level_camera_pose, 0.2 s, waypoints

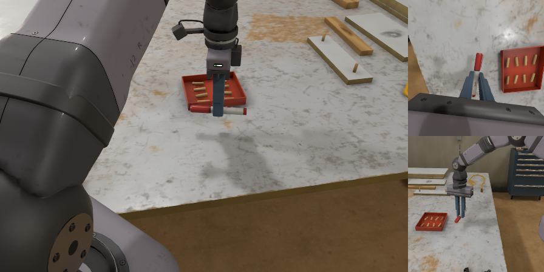R 32 471 637, 0 100 0, 9 0 100, 16. Camera 1342, 0 66 75, 100 1 0
R508618409500600500509500600016

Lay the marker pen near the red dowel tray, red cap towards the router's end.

R511623411500600500489500599000
